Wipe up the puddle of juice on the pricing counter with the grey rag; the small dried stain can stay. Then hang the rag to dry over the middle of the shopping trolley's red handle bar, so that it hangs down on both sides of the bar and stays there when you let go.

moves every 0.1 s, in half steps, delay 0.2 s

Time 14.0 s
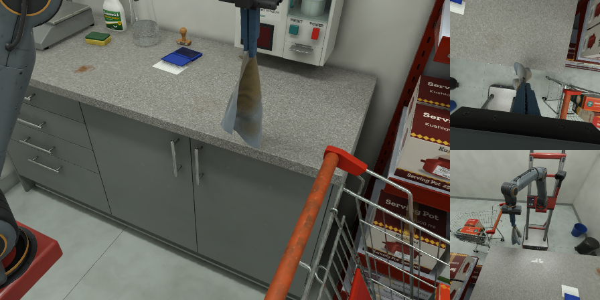C540 R514597457504599509590500456002e428535386

hold
hold
hold
hold
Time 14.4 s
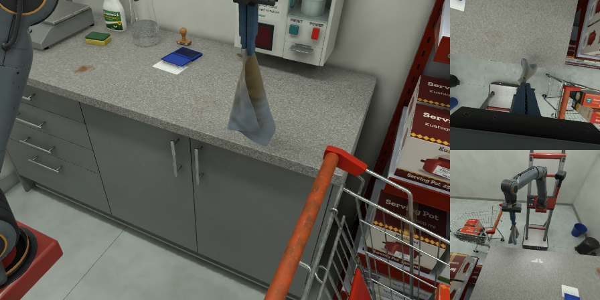C540 R513595455504600508590500456002e427534385

hold
hold
hold
hold
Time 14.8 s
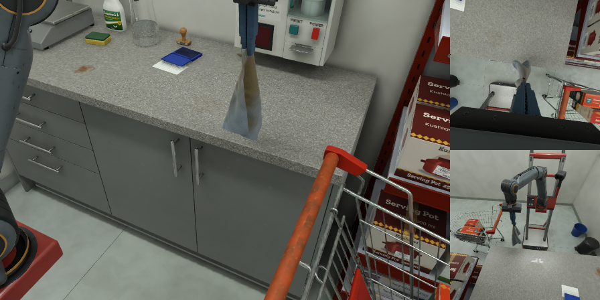C540 R513595455504600508590500456002e427534385

hold
hold
hold
hold
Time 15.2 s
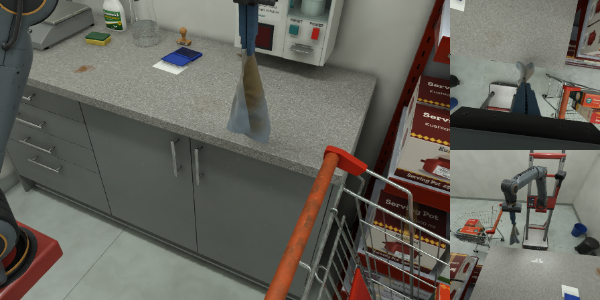C540 R513595455504600508590500456002e427534385

hold
hold
hold
hold
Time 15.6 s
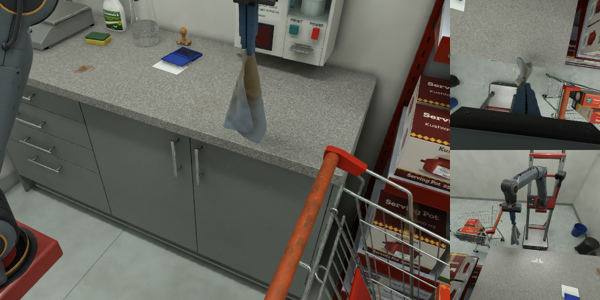C540 R513595455504600508590500456002e427534385

hold
hold
hold
hold
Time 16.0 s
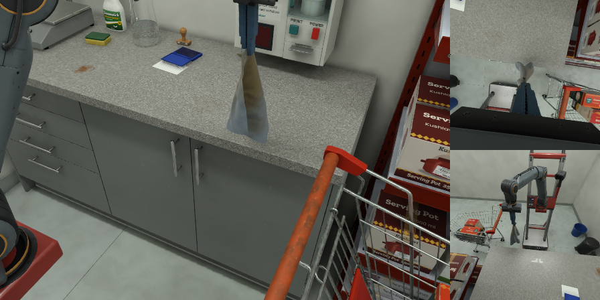C540 R513595455504600508590500456002e427534385

hold
hold
hold
hold
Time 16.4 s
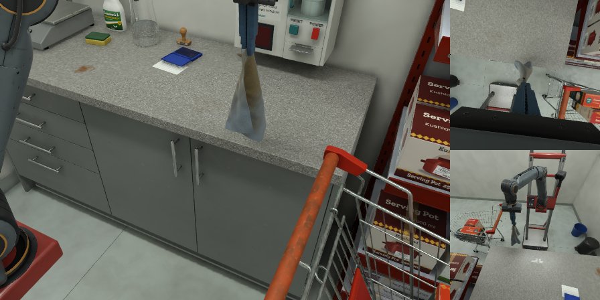C540 R513595455504600508590500456002e427534385

hold
hold
hold
hold
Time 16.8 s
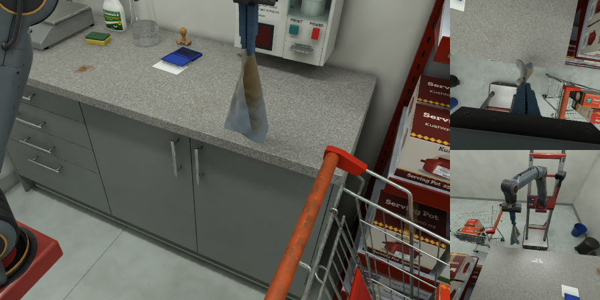C540 R513595455504600508590500456002e427534385

hold
hold
hold
hold
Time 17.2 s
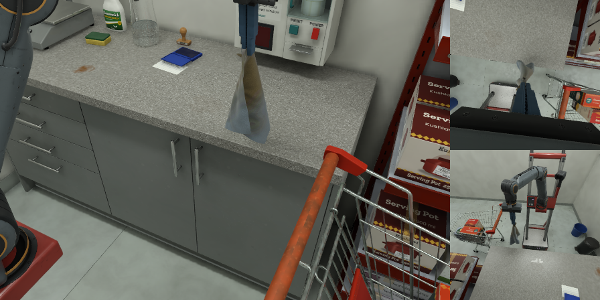C540 R513595455504600508590500456002e427534385

R503504472
R507508443499500502500
R510510415497500500500
R509514403496500502500
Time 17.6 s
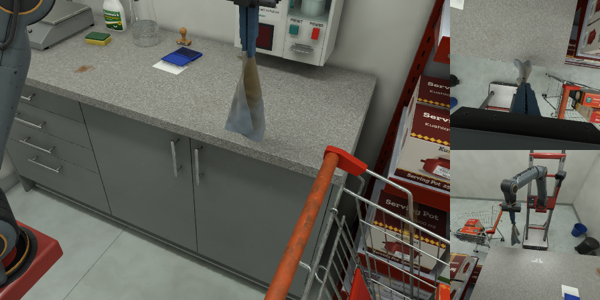C540 R513596452504600508590500456002e427534384

R510514391496500502500
R513516391496500502500
R512516392494500501500
R512514392494500501500
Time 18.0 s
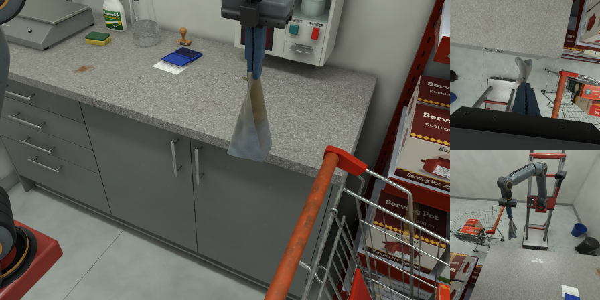C540 R516598431502600506590501456002e423530375

R512514392494500501500
R512514392
R510514394494500501500
R512516392
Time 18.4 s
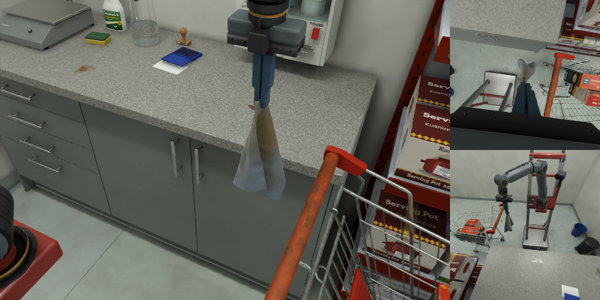C540 R518602408502600504590500456002e419528368

R519518395494500501500
R530518398494500501500
R545522411
R556522422497500500500
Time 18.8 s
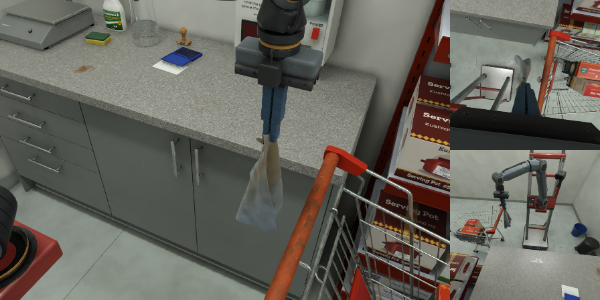C540 R522605386501600502590500456002e417527362

R569524436
R577526445
R583530454
R582534458498500499500
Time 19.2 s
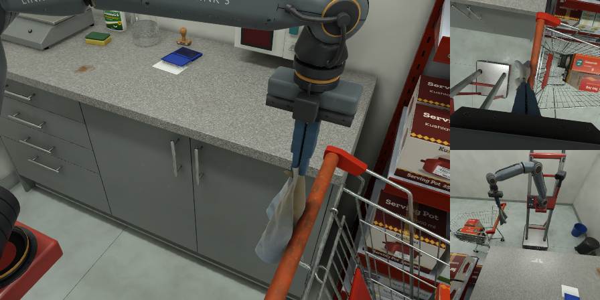C540 R534610370500600501590500456002e427530360

R576542464
R566550467
R557558472
R552564476
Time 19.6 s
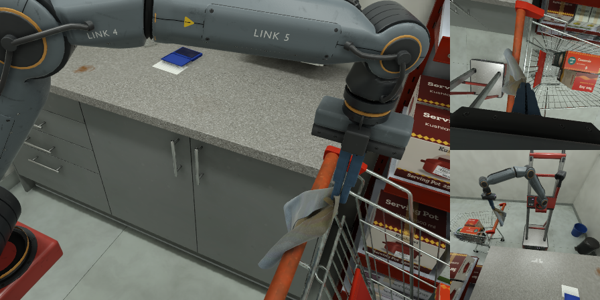C540 R551618362499600500590501456002e444538358

R544568480
R535572483
R524570488
R515568493
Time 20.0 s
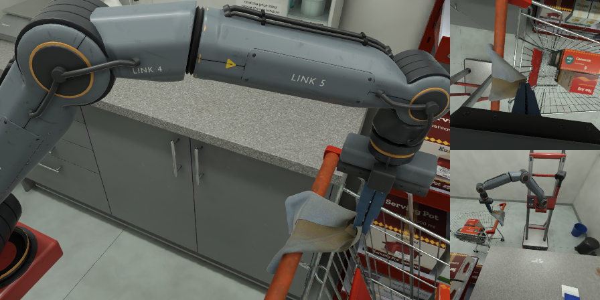C540 R561632357500600500590500456002e455546356

R504566498
R497564500
R491562506
R486558509
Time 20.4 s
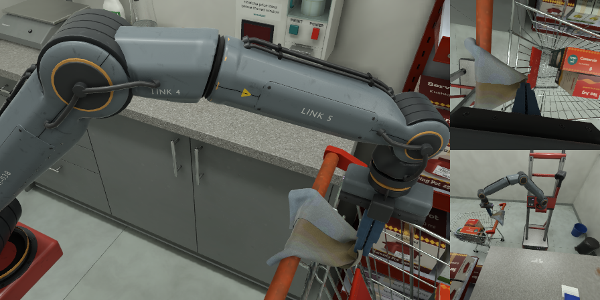C540 R564647356500600500590500456002e460550355

R480548510
R477534511
R484518508
hold
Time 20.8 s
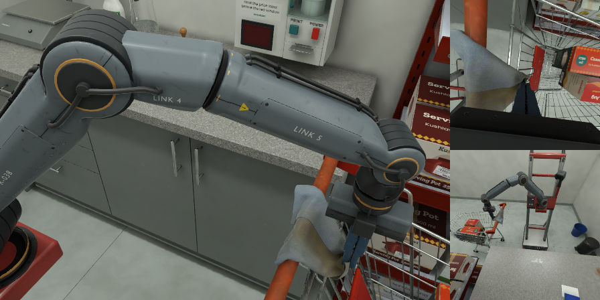C540 R560658357500600500590500456002e461551356

hold
hold
hold
hold
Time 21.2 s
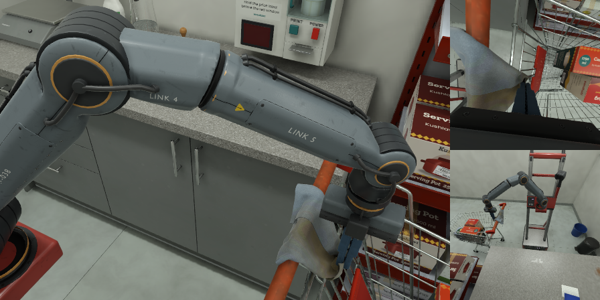C540 R559659358500600500590500456002e460550357

hold
hold
hold
hold
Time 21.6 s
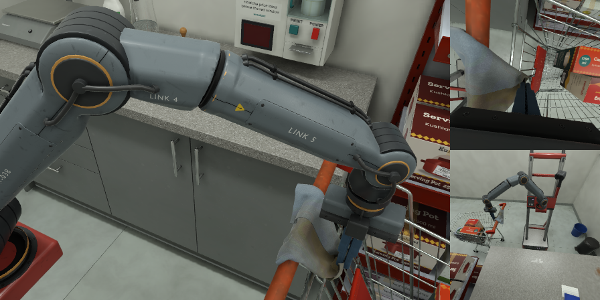C540 R559659358500600500590500456002e460550357

hold
hold
R500500500500500500528
hold
